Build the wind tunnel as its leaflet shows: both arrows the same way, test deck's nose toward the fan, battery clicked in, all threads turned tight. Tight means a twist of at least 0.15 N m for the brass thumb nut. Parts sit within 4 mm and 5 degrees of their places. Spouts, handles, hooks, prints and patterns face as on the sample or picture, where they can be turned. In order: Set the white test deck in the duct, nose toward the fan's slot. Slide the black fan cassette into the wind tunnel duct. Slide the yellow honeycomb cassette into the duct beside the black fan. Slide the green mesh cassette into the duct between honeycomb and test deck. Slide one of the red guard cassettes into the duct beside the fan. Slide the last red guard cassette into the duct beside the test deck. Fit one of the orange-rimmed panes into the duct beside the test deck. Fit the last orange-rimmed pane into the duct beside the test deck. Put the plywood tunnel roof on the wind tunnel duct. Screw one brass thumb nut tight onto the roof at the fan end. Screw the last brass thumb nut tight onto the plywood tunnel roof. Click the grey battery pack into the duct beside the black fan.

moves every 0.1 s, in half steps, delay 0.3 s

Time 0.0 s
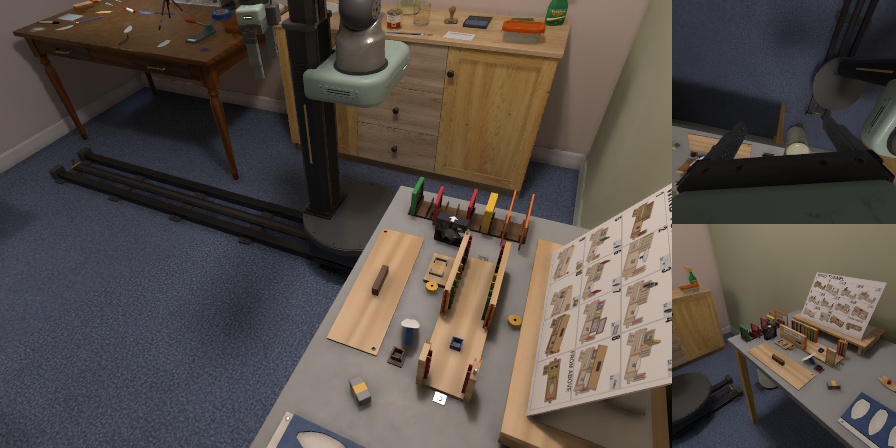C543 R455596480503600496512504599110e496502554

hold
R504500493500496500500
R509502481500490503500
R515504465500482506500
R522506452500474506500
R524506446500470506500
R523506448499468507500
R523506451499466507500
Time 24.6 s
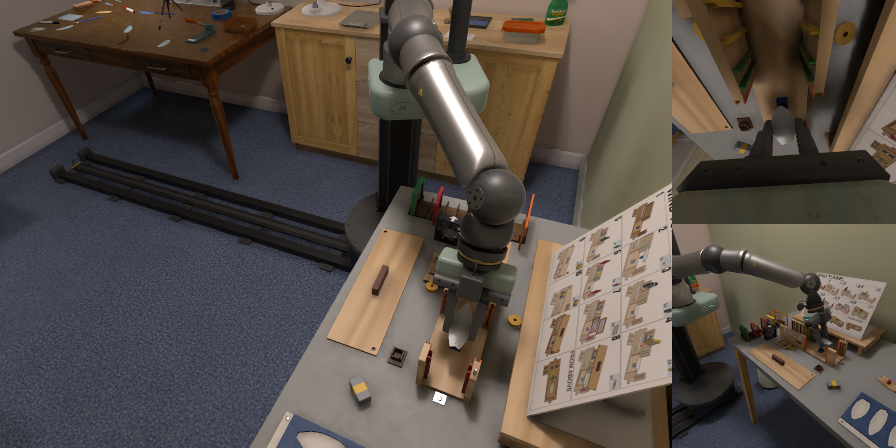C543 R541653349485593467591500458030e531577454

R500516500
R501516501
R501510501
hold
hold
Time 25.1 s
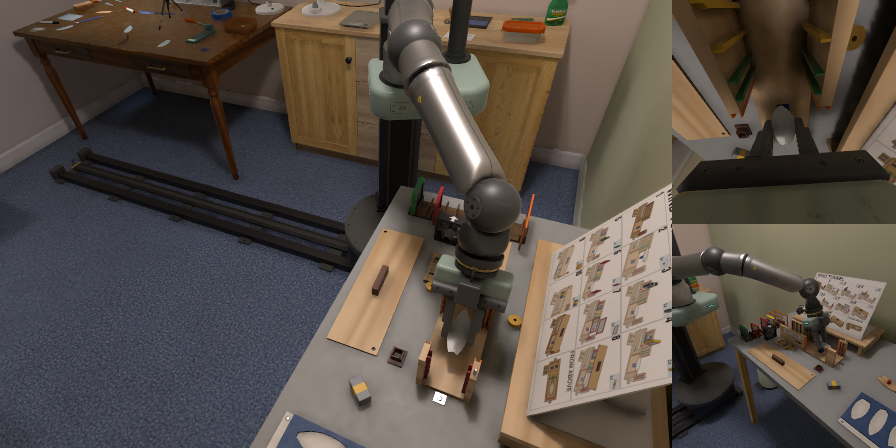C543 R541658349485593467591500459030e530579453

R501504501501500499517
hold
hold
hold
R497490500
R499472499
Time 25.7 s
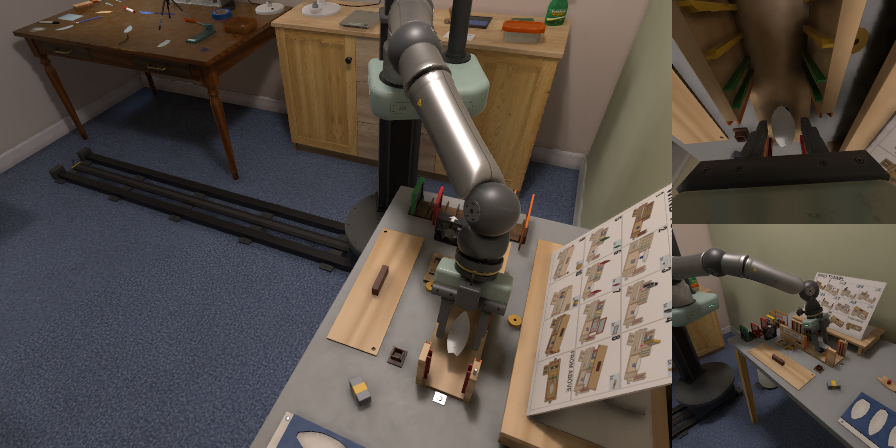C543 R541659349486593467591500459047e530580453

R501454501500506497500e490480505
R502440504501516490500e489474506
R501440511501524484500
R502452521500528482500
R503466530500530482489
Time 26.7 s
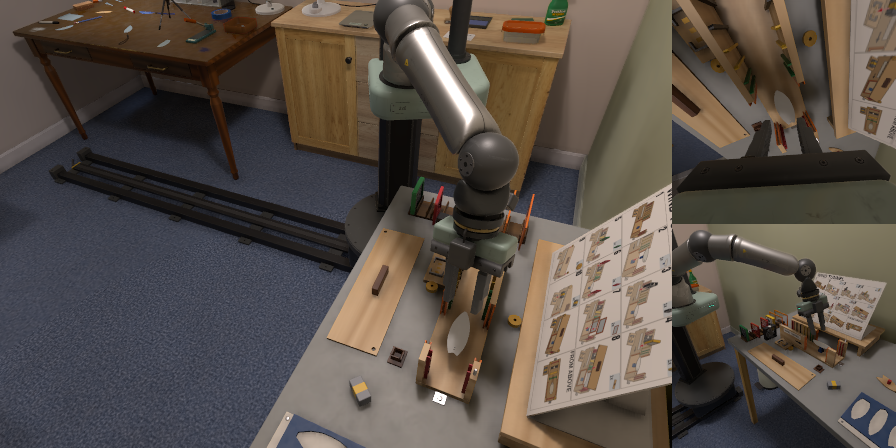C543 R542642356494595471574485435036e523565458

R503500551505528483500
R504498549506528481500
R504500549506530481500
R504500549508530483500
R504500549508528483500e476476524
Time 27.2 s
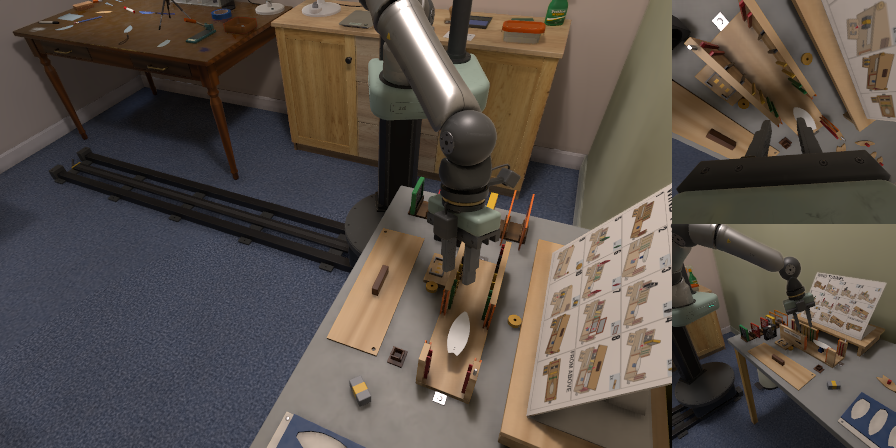C543 R543641370503596474549476417036e515552466

R504500549508528483500e474478525
R504500549509530484500
R504500549509530484500
R503500551509528484500
R504500552509528484500
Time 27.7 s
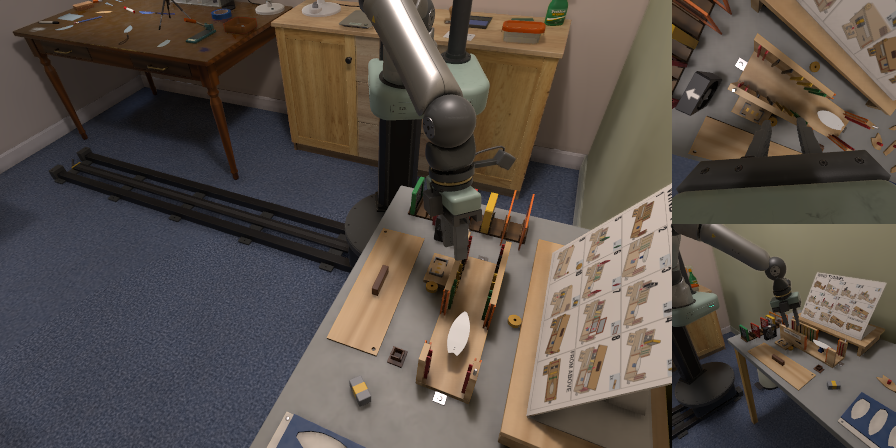C543 R544641384513597477519475405036e508544473

R504500558511530485500
R503500565512530484500
R506502568512528484500
R505506566512528484500
R506510556512526487500
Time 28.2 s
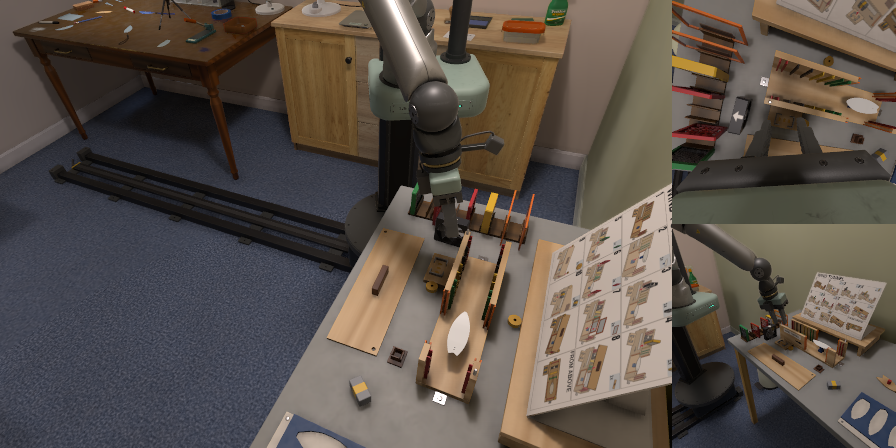C543 R545641399521596481487483402036e504536481

R503514538509520490500
R505514521507514493500
R502512510504508496500
R502510504504504498500
hold
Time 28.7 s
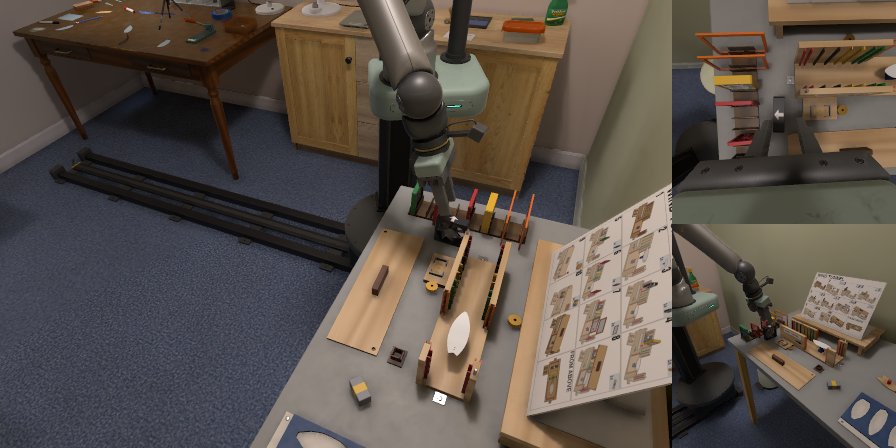C543 R547643415529594484462496408036e501531488

hold
hold
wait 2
R507518495500502500500
R514534494500504500500
R515538492500504500500
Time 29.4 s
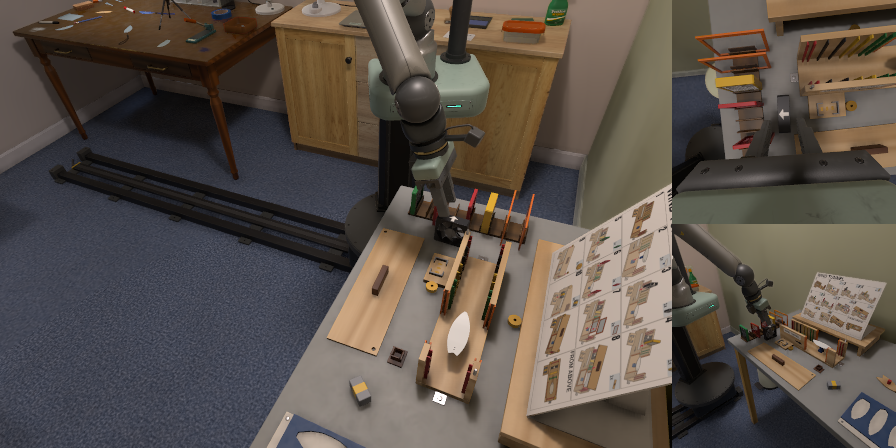C543 R547645416531594486458500409036e501531488

R514536494499504499500
R511530494
R508522497
R504512498
hold
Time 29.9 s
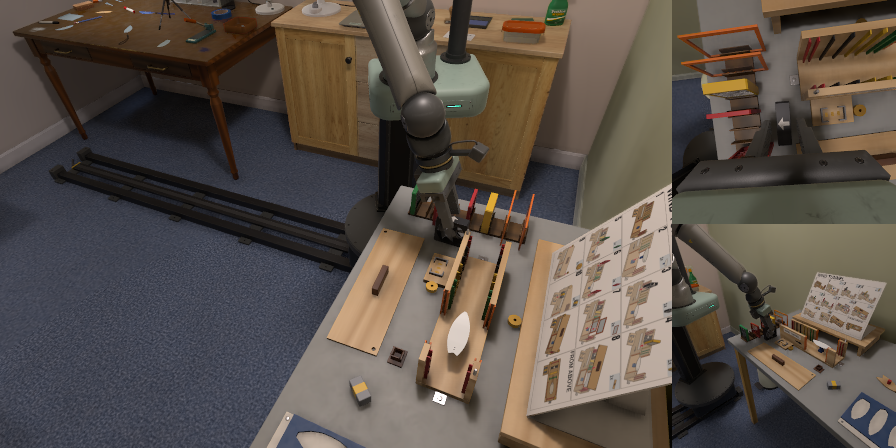C543 R550653414531594484455500411036e503536482

hold
R500500500500500500480
hold
hold
hold
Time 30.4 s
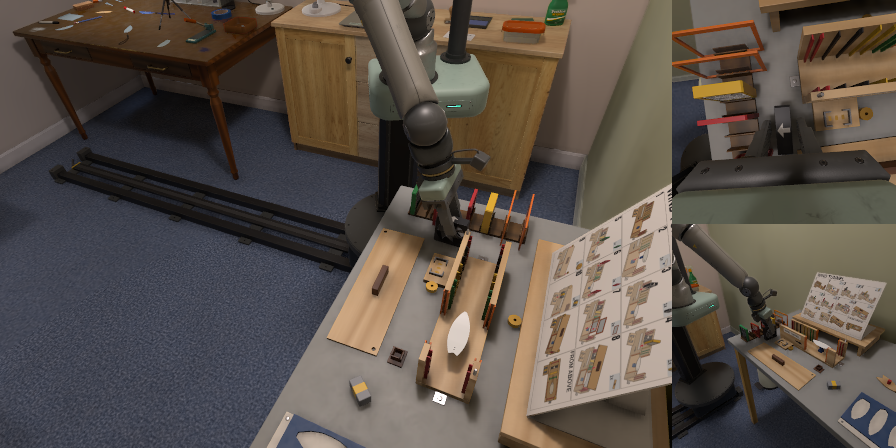C543 R551656414531594484455500411036e503537480

R500500500500500500496
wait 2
R500480500
R500458500
R500434500
R500420500
R500418500500502500500
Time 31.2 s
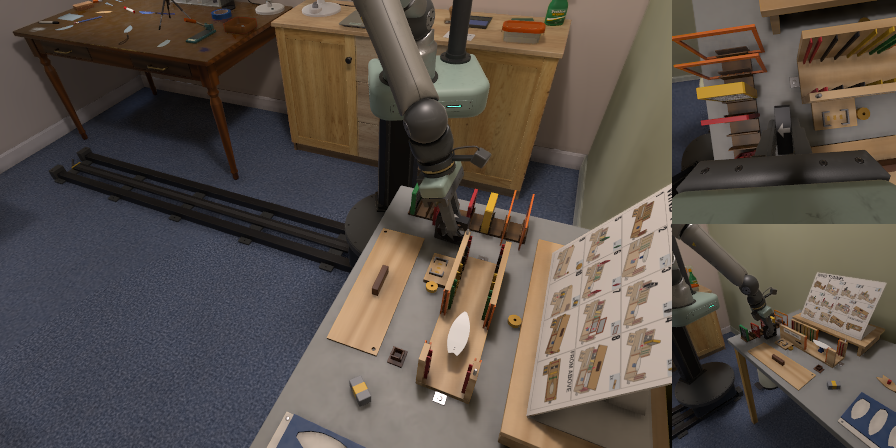C543 R551653414531594484455500411019e504536481

R501428499500508500500
R501454496500520500500
R501480493500532500500
R501494490500536500500
R501494490500536500500
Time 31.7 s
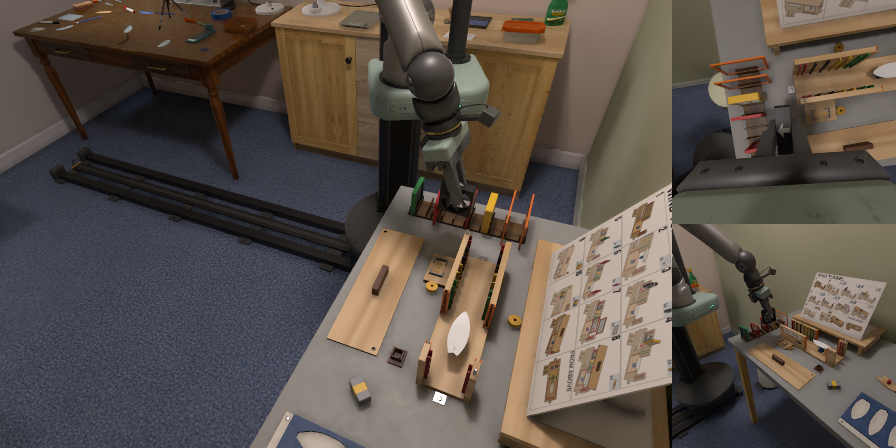C543 R551633414530594482450499413019e505526491

R501494487500536500500
R501496484500538500500
R502498483500538500500
R503498484500536500500
R502496483500536500500
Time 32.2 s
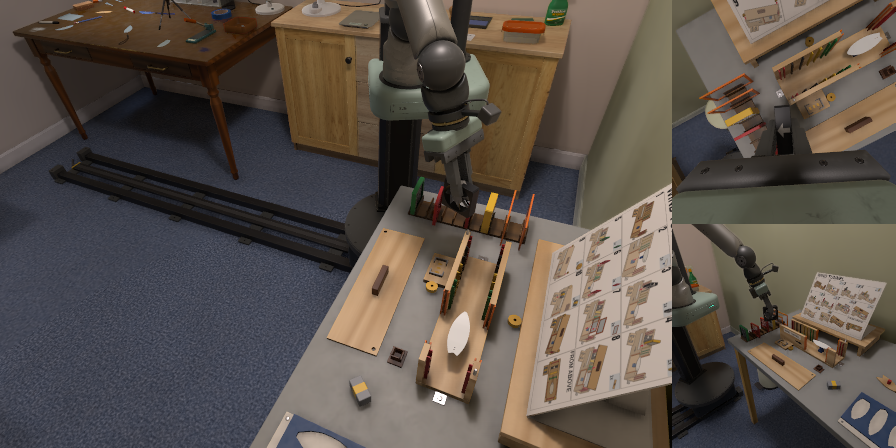C543 R551631411522594473424500435019e515520494

R503498481500536500500
R503500481500536500500
R503498481500536500500
R503498481500536500500
R503498481500538503500
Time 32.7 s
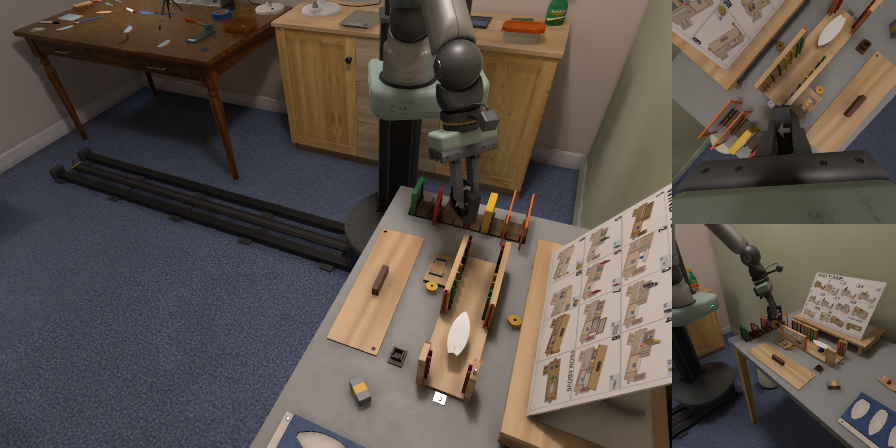C543 R552631406512594468406500466019e527518492

R502500486500538503500
R502500486500536500500
R501500487500536500500e532506491
R502500489500538500500
R501500490500538500500
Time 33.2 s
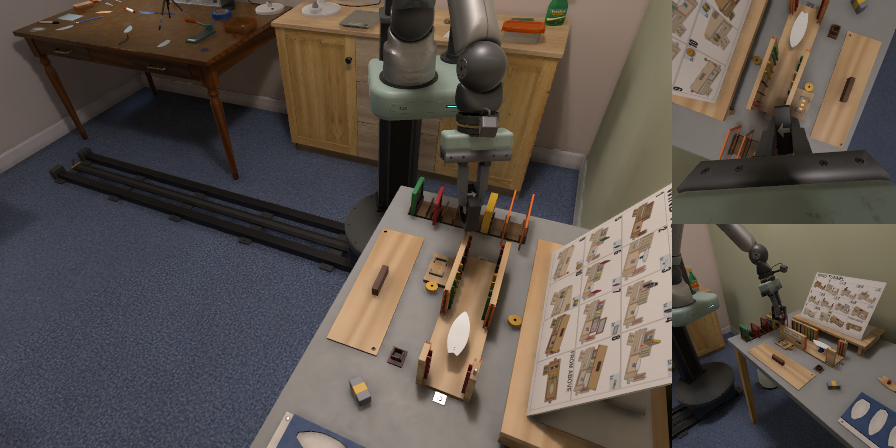C543 R553630401499594466400499502019e541518490

R501500487500536500500
R502500486500536500500
R504500487500536500500
R505500486500536500500
R503500484499538501500
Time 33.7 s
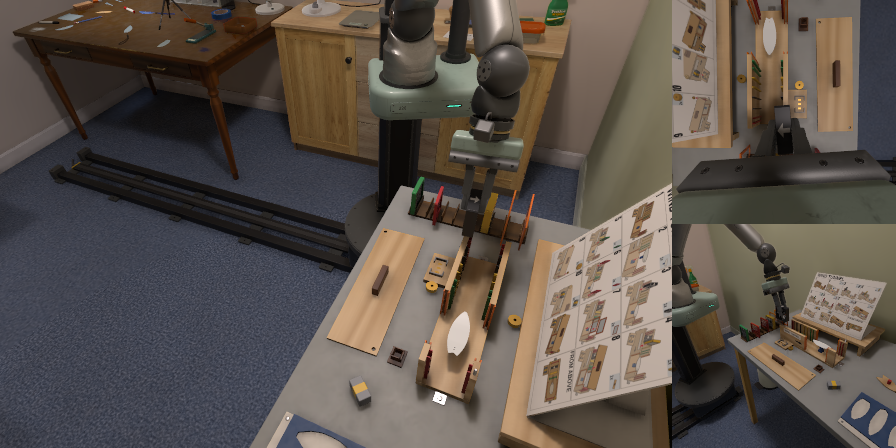C543 R553630397487594469407499537019e551520488

R503500484499538501500
R504500487500536500500
R502502486500536500500
R504502487500536500500
R504502490500536500500
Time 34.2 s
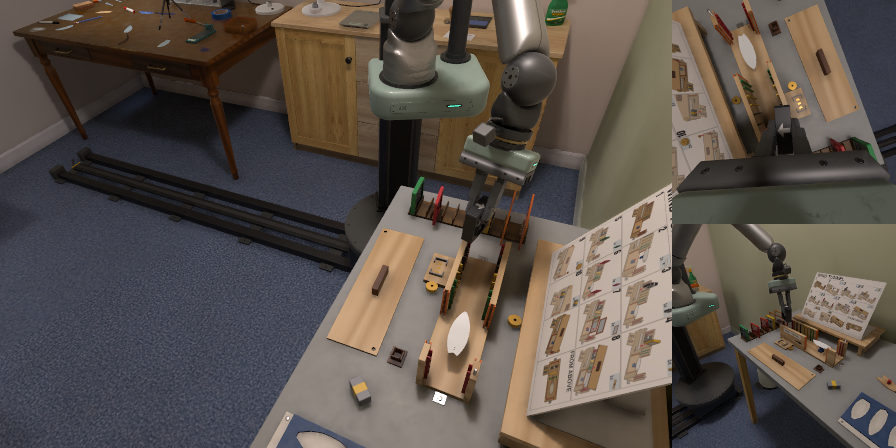C543 R554630393476594475427499568019e560526484

R504502490499536499500
R502502489500536500500
R502502489500536500500
R504502490500536500500
R504502493500536500500
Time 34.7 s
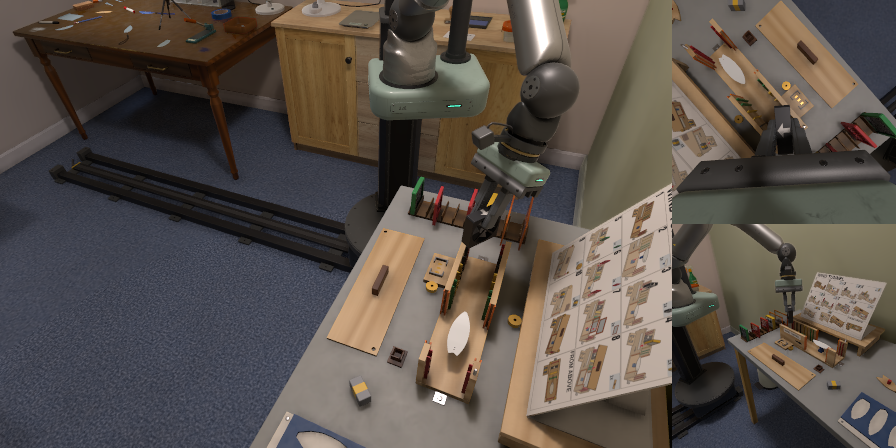C543 R555631390470594485455500589019e566533479

R503504494500538500500
R503504494500538500500
R503506494500536500500
R503506494500536500500
R501506496500536500500
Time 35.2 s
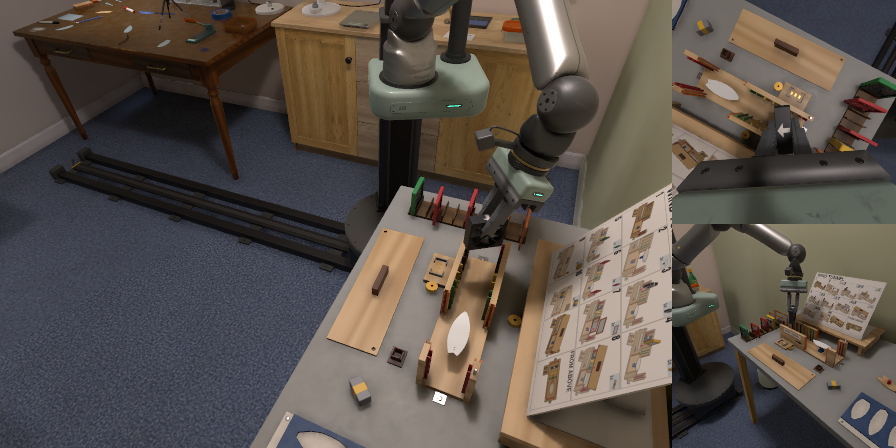C543 R556632388466594497490499599019e570541473

R503506497500536500500
R503506497500534500500
R501508499500530500500
R501506501500524500500
R501504501500516500500
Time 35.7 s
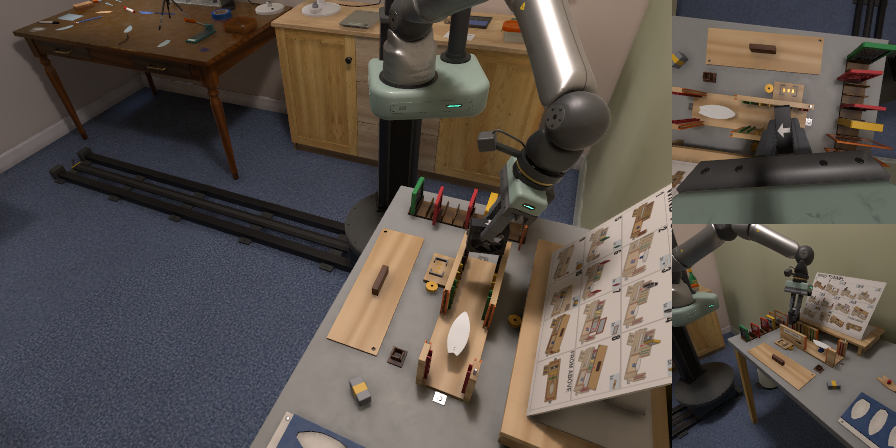C543 R557634386467594509525499597019e570551468

R500502500500508500500
R500502500500504500500
R500500500
hold
hold
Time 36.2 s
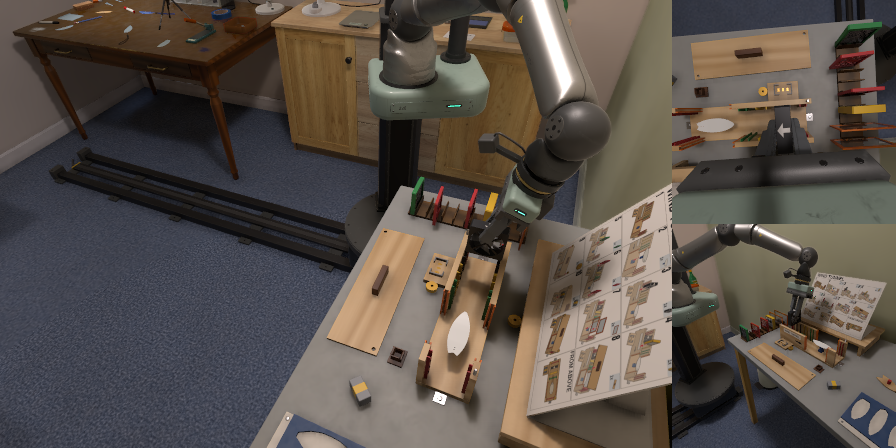C543 R557635386469594514541499591019e570556465

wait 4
R499510501
R497522500499500501500
R499530499
R500536500
R500548500
